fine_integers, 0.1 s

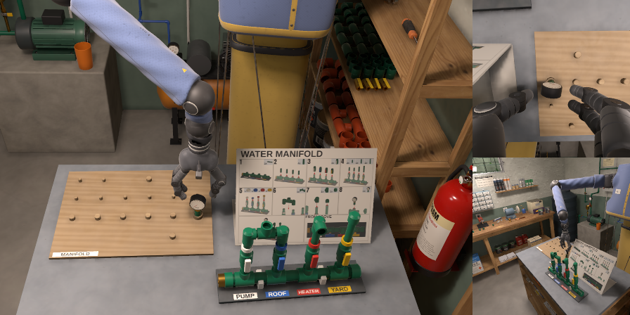R 670 -193 945, 0 -2 -100, 8 -100 2, 66, tips 0 -45 176, 15 44 178, -15 44 178. Base. Camera 1747 -44 2092, -73 -3 -68, -8 100 5
66963,-19330,94540,31235,1178,37,6616,0,-4509,17638,1517,4358,17793,-1517,4355,17800,0,0,0

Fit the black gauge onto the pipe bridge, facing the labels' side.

66860,-19456,92273,31270,225,12,6084,0,-4209,17638,1517,4148,17788,-1517,4146,17795,-3,3,0
